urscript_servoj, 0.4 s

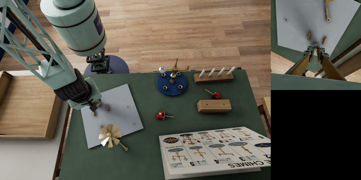R joints 73 50 125 -12 17 -3, 168 -531 854, -11 17 -98, -86 -52 1, 12. Torso joints 239. Camera 466 -801 1602, -10 41 -91, 99 3 -10
servoj([1.2795, 0.8733, 2.1777, -0.2056, 0.2960, -0.0471])
rq_move(238)
set_torso([0.239])

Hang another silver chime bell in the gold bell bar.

servoj([1.2229, 0.7732, 2.1707, -0.1504, 0.3790, -0.0629])
rq_move(255)
